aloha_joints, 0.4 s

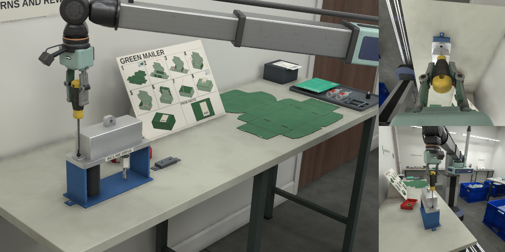R joints 39 96 273 273 0 -96 135, 824 -632 1073, -1 0 -100, 11 -99 0, 31. Torso joints 704. Camera 1678 520 1581, -69 -62 -38, -68 73 5
[0.684, 1.677, 0.273, 0.273, -0.004, -1.682, 2.351, 0.32, 0.704]

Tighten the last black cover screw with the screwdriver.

[0.685, 1.682, 0.274, 0.274, -0.002, -1.683, 1.716, 0.29, 0.704]
